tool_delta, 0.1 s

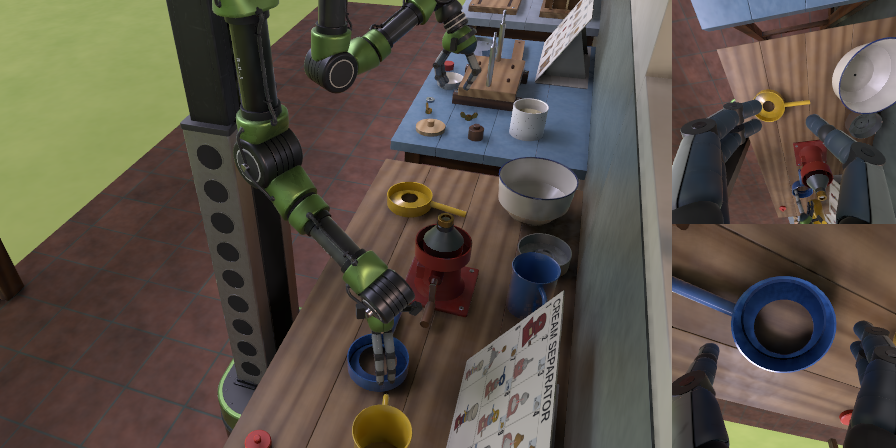R 55 972 809, 0 100 0, 13 0 -99, 126, tips 0 -81 142, 12 79 143, -12 80 143. L 299 690 1480, 0 100 0, 82 1 -57, 48, tips 0 33 145, 12 -32 147, -12 -32 147. Base. Camera 1041, -2 62 79, 100 3 0

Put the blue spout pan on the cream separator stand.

R501500526500500500500t500505502i500498501m500496502 L500500500500500500501t500500500i500499500m500499500 B500500500
